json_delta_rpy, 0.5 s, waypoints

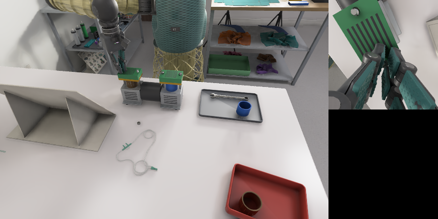R 742 -186 176, 0 0 -100, 67 -74 0, 8. Base. Camera 1402 114 603, -69 -13 -71, -13 99 -5

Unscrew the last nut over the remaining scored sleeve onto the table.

{"arm": {"position": {"x": -0.1, "y": 0.5, "z": -0.3}, "rotation": {"roll": 0.0, "pitch": 0.0, "yaw": -1.2}, "grip": 0.18}, "base": {"forward": -0.2, "left": 0.0, "turn_left": 0.0}}
